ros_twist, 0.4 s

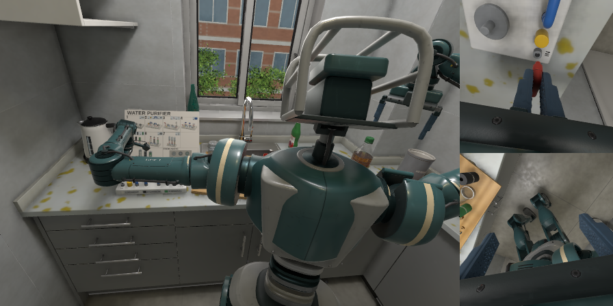R 281 -249 459, 0 0 -100, -48 -88 0, 110. L 226 722 119, -9 24 -97, -94 -34 0, 11. Base. Camera -428 116 686, 85 17 -50, 24 -97 7

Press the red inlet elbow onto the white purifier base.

right_twist: {linear: {x: 0.000, y: 0.000, z: 0.000}, angular: {x: 0.00, y: 0.00, z: 0.00}}
right_gripper: {position: 0.110}
left_twist: {linear: {x: -0.010, y: 0.017, z: -0.060}, angular: {x: 0.00, y: -0.02, z: 0.02}}
left_gripper: {position: 0.000}
cmd_vel: {linear: {x: 0.000, y: 0.000}, angular: {z: 0.000}}
